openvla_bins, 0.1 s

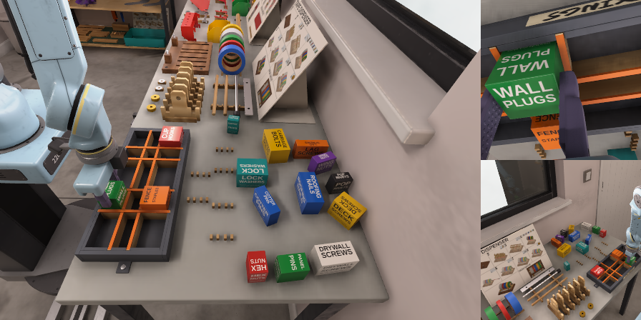R -275 47 541, -6 68 73, -2 -73 68, 47. Base. Camera 510, 6 -69 -73

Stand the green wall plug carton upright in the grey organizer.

128 129 129 128 128 128 117 128 128 128
